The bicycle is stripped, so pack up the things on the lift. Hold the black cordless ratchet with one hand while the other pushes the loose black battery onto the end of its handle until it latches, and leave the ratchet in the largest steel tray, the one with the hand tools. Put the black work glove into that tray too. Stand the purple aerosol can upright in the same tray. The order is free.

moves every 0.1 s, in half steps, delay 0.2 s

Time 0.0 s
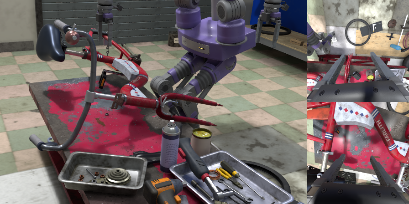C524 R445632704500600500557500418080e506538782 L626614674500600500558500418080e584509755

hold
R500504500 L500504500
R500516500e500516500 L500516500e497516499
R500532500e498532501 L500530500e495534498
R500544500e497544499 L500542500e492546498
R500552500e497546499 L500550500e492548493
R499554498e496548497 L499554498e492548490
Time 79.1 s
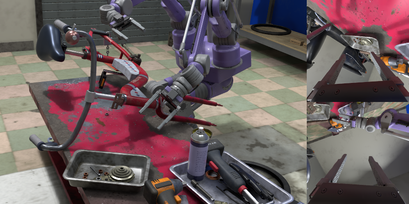C524 R484602637555514418579458545070e504574774 L500667576436556447577550460080e565579692

done
